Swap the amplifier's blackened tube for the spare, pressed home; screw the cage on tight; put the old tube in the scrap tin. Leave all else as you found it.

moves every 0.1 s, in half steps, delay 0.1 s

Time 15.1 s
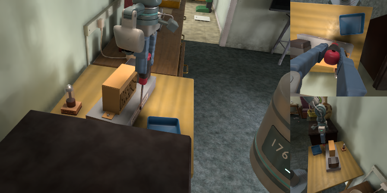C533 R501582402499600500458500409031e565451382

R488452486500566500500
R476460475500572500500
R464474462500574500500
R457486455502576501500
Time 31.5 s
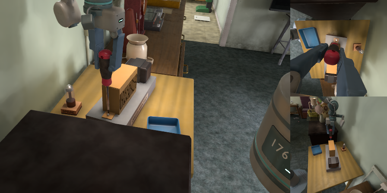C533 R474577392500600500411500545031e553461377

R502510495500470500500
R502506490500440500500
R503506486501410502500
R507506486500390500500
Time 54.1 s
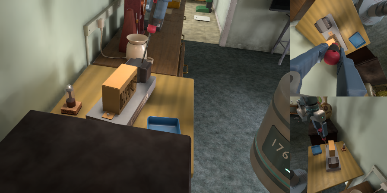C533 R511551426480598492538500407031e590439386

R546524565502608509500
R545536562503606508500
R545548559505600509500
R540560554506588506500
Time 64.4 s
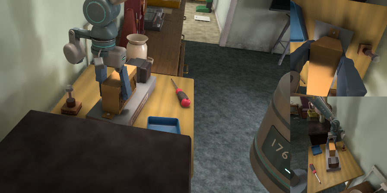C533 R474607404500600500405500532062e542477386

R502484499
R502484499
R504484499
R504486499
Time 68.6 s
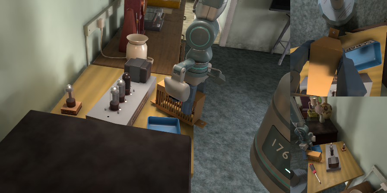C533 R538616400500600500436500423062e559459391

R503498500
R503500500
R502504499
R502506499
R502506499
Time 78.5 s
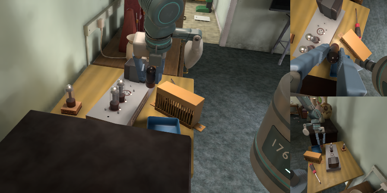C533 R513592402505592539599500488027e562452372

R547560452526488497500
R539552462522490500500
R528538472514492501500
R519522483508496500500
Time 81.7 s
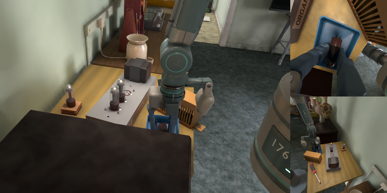C533 R523625382504600502600496497029e546468377

R506512492
R506504496498500500500
hold
R504500498
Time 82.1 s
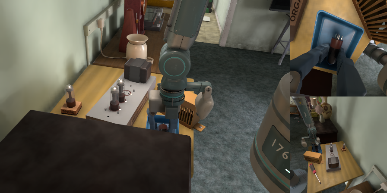C533 R523627381505600500600495497028e544471377

hold
R502498500500500500500
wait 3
R504498498500500500510
hold
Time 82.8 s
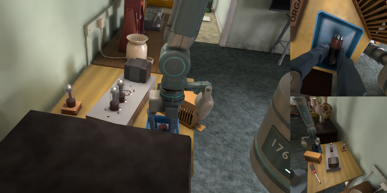C533 R523627381505600500600495497028e544471377

R502498498
hold
hold
R504494500
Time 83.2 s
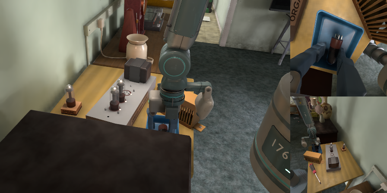C533 R523627381505600500600495497038e544471377

R506492498
R506476498
R504458500
R494438504500498500500
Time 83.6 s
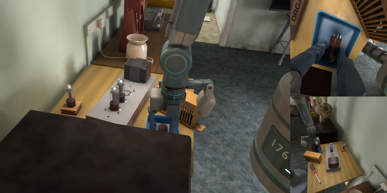C533 R524624381505600500600495497038e545469377

R482426507500496500506
R462420513500492500500
R448420521500490500500
R436422526500488502500
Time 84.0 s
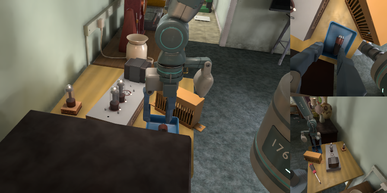C533 R518609383505600500600495502044e554459376

R429426528500486502500
R423436529500486502500
R416448530500484502500
R410468533500482502500
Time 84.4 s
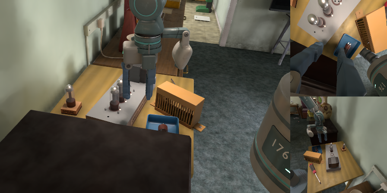C533 R502595389504600500599496511044e559455377

R407484536500482502500
R402494538500482502500
R401498537501482504500
R401504538501482504500
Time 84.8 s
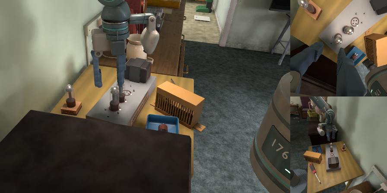C533 R482592397503600500597497525044e551463380

R401510537501480504500
R403518537499480504500
R406524537499482504500
R417526532500486504500
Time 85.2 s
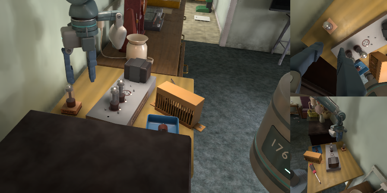C533 R460595405502600500592498538044e540478384

R432526525500488504500
R455520517500490504500
R475514510
R490506502501498503500
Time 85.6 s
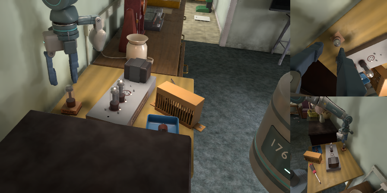C533 R447600410501600500589500546044e532496388

R498500499
hold
hold
R506502505500506500500
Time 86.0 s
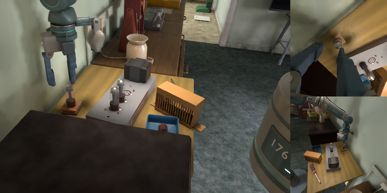C533 R446601410500600500589500547044e531498388

R508510511500512500500
R511526514500514500500
R511542514500514500500
R509556510
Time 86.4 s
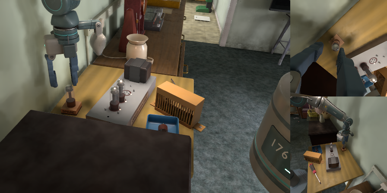C533 R447605412500600500592500539044e531500389

R503558503
R501550498
R499534497
R499518497
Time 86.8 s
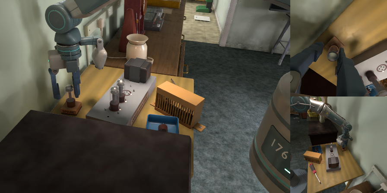C533 R447617413500600500593500537044e529507391

R501506496
R501500498
hold
hold
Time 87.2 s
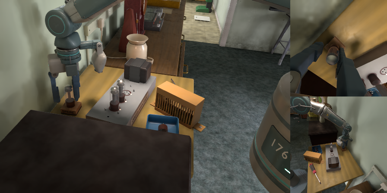C533 R447619413500600500593500537044e529510391

R503496499500500500460
R503496497500500500460
R503496497502500501460
R503496499501500503464
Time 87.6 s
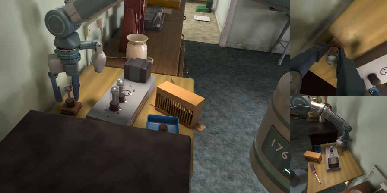C533 R447619413500600500593500537028e528510391

hold
R504496501500500500500
hold
hold
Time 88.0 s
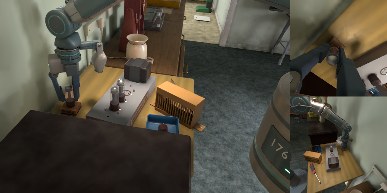C533 R447619413500600500593500537027e529510390

hold
hold
hold
R503496497
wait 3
R504490500
R504482500500502500500
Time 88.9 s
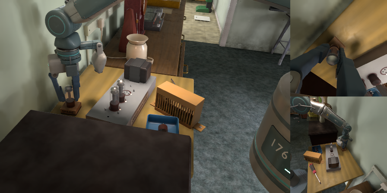C533 R447619413500600500593500537027e529510390

R504470500500506500500
R508464501500514500500
R516456504500532500500
R521454505500552500500
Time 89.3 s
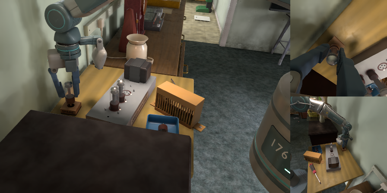C533 R447614413500600500595500532027e530506390

R530454506500574500500
R535458507500590500500
R538458510500598500500
R539460511500600500500
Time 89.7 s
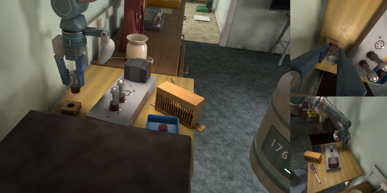C533 R452605415500600500598500482027e533495391

R538460511500602500500
R539460509499602498500
R541458509499602499500
R540460510501604498500
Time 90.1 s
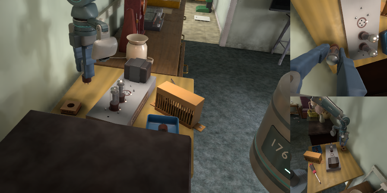C533 R460598417500600500560500420027e539484392

R539460510501604498500
R537460510500602500500
R537460511500602500500
R539462510502602500500
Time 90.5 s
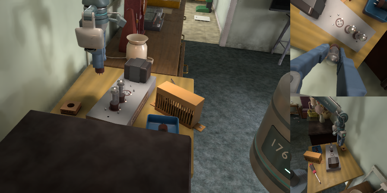C533 R468590420500600500489500401027e545475392

R538468509502602499500
R538476512500602500500
R538486513500604500500
R539496510501602498500
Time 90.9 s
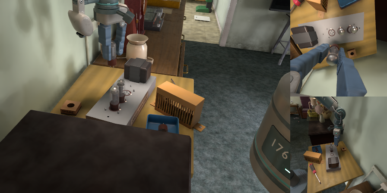C533 R475584422500600500424500435027e551468393

R536508509501598498500
R535520508500592500500
R529530508502576500500
R522538506502556500500
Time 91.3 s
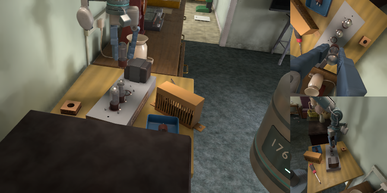C533 R483586425500600499400500501027e554465394

R512548502502532500500
R508554500500514500500
R504550499500504500500
R504544499
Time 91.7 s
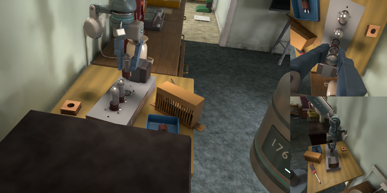C533 R485596426500600500404500529027e551469396

R503530497
R503520497
R502506499
hold
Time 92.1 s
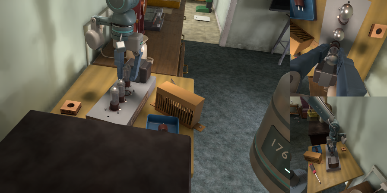C533 R485604426500600500404500529027e549473397

hold
hold
R502498499
R502500499
R504504499
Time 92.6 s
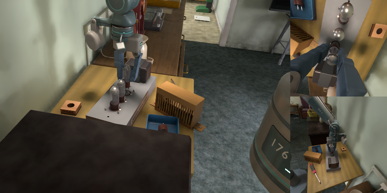C533 R485604426500600500404500529027e548473398

R504506499
R502508499
R502508499
R501508497
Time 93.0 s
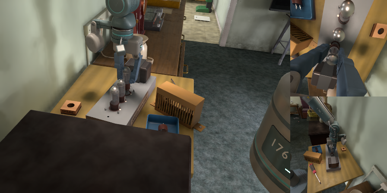C533 R485607426500600500404500529027e548474398

R501508497
R502508499
R504508499
R504508499
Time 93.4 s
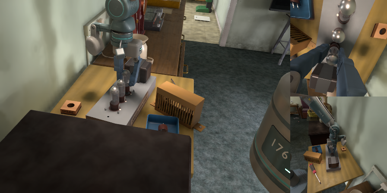C533 R485609426500600500404500529027e547476398

R504508499
R502508499
R502508499
R502506499
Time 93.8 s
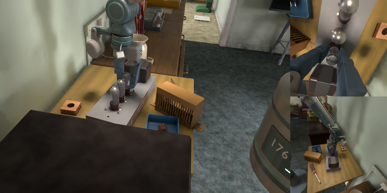C533 R485611426500600500404500529027e546477399

R502496499
hold
hold
hold
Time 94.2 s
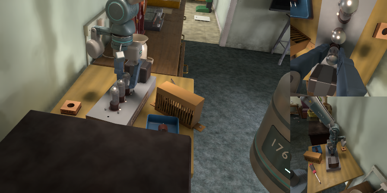C533 R485611426500600500404500529027e546478399

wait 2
R502500499
R502504499
R502508499
R502514499
R502516499
R502518499
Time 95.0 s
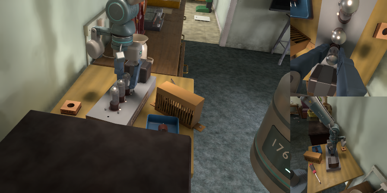C533 R485611426500600500404500529027e546478399

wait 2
R502516499
R502512499
R502506499
R502500499
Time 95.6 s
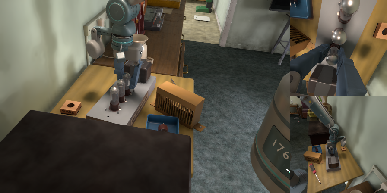C533 R485611426500600500404500529027e545478399

R502496499
R502494499
hold
hold
R504496499
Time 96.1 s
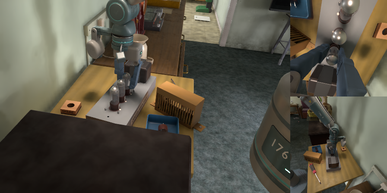C533 R485611426500600500404500529027e546478399

hold
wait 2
R502496499500500500500
hold
hold
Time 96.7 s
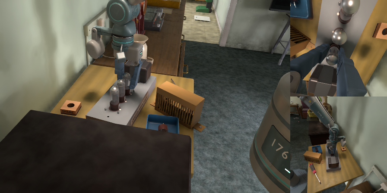C533 R486611426500600500404500529027e546477399

hold
R502496499500500500518
hold
hold
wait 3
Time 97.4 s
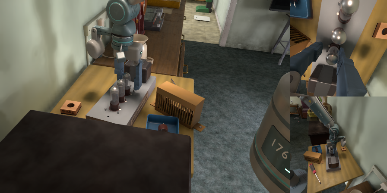C533 R485611426500600500404500529045e546477399

hold
R502492499
R500482500
R498464501
R496448501
R496430501
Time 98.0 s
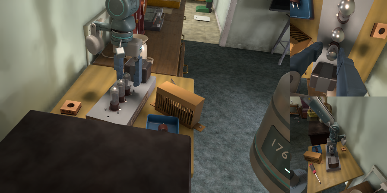C533 R485607426500600500404500529045e547475398

R503420497500498500500
R518428490500488500500
R538448480498476499530
R559476467498462499500
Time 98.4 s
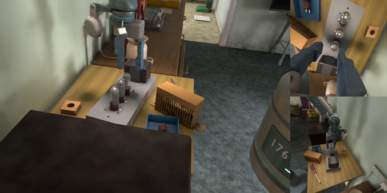C533 R486592425499600500403499524045e553467395

R579498458500452500500
R592512451500444500500
R598518448500440500500
R600520449500440500500
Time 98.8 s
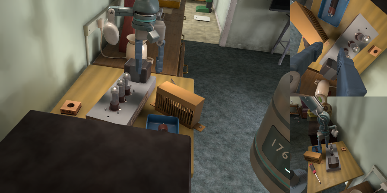C533 R503592416499600500401499487048e561457391

R599520447498440500500
R597520448498440499500
R596522450499442497500
R585520456501450498500
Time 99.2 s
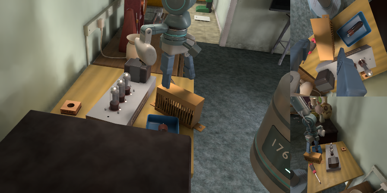C533 R523597405499600500416499446075e568451387

R570518464500458500500
R546512477498472499500
R528508486499484499500
hold
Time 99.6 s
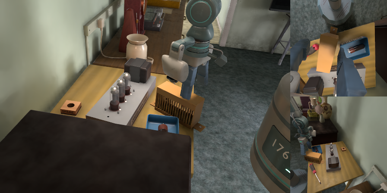C533 R536601399499600500434500425075e570449386

hold
hold
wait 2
R502500499
hold
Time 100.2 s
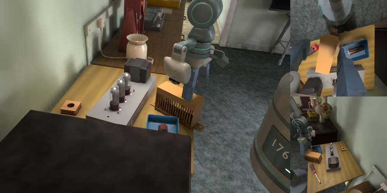C533 R537602399499600500435500424075e570449386

hold
hold
R503506500
R503518500
R503536500
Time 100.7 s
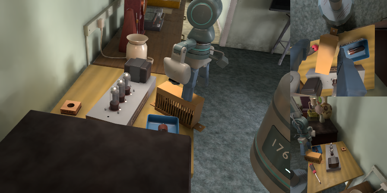C533 R537603399500600500435500424075e569449386

R503548500
R504554502500498500500
R504550502
R505540503
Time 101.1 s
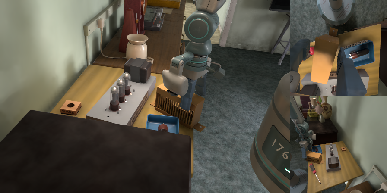C533 R537612399500600500435500424075e561456389

R505526503
R505514503
hold
R504500499
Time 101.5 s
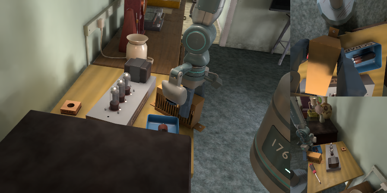C533 R537619400500600500435500424075e557462392

hold
R502498499500500500475
hold
hold
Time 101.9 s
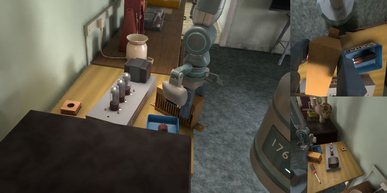C533 R537620400500600500435500424075e556462392

hold
hold
hold
hold
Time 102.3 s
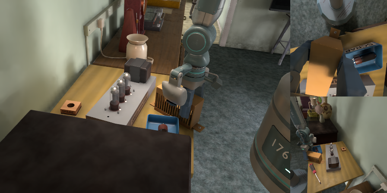C533 R537620400500600500435500424062e556462392

hold
R503492500
R503486500
R502476499
R502466499
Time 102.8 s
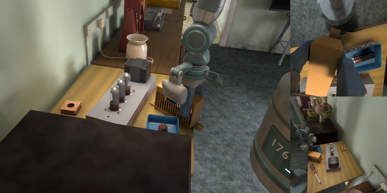C533 R537618400500600499435500424062e557461392

R499448498501502502500
R492436499501506502500
R480424501502512499500
R470420503501518499500
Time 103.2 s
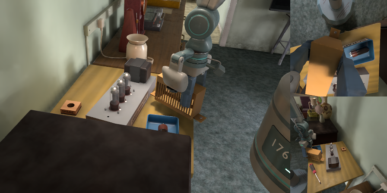C533 R536607400499600500433500426062e564454389

R459418503500524500500
R449422503500528500500
R438432503500534500500
R429444505502538501500
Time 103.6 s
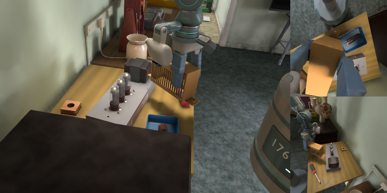C533 R526591401500600500420500440062e573446383

R421460506502542501500
R415472506502546501500
R409480505501550503500
R408484506501552503500
